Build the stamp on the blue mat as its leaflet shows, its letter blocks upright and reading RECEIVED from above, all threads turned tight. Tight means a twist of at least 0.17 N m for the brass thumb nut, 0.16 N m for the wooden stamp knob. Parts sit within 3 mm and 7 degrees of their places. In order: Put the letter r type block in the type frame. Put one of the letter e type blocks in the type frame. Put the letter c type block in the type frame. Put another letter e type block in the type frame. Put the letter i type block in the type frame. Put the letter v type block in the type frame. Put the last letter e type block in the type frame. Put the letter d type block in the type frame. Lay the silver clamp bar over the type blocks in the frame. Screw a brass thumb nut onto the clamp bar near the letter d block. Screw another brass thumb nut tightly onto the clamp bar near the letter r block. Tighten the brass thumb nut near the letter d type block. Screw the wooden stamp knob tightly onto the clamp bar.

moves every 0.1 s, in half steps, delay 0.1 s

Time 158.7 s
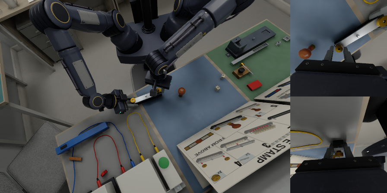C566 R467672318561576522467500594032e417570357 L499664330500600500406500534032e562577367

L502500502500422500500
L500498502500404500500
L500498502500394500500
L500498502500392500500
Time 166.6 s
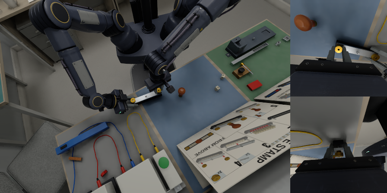C566 R467672318561576521467500594032e417570357 L498664330500600500408500461022e557572370

L502500502500610500500
L502500502500584500500
L502500502500538500500
hold
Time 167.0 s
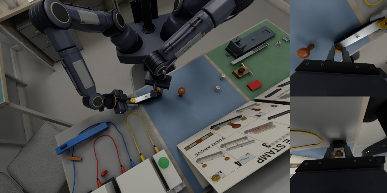C566 R467672318561576522467500594032e417570357 L498664330500600500406500535022e561577367

hold
L502500502500500500510
hold
hold
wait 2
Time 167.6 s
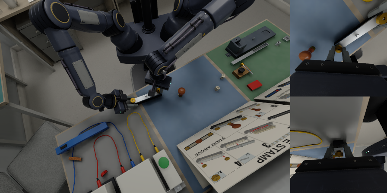C566 R467672318561576522467500594032e417570357 L498665330500600500408500540023e562577367

hold
L500498502500494500500
L500498502500474500500
L500498502500450500500
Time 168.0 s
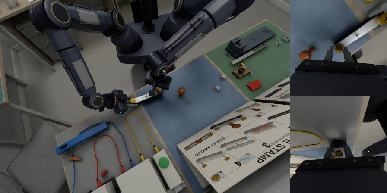C566 R467672318561576522467500594032e417570357 L499665330500600500408500538032e562577367

L500498502500422500500
L500498502498400500500
L500498502498392500500
L500498502500390500500e481484511
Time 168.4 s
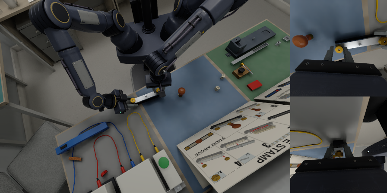C566 R467672318561576522467500594032e417570357 L499665330500600500401500485032e558573369

L500498502500388500500
L500498502500388500500
L500498502500390500500
L500498500500390500500
